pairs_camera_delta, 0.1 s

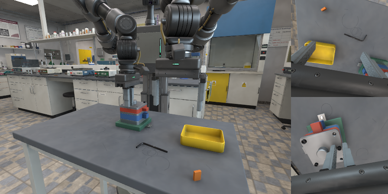R -67 26 598, 1 98 22, -44 20 -87, 16. L 86 18 408, 0 97 23, -90 -10 43, 110. Camera 267, 0 -97 -23

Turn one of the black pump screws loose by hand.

R: position x=-7 y=-3 z=+3 rotation rx=+0.0 ry=+0.1 rz=+0.0 grip=+7 | L: position x=+0 y=+0 z=+0
